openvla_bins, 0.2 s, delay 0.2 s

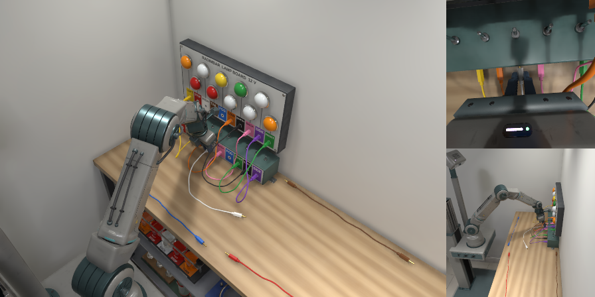R -58 0 1358, 22 53 82, 73 47 -50, 12. Base. Camera 960, 1 -74 -68

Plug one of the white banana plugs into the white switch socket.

131 127 129 131 130 128 0 128 128 128
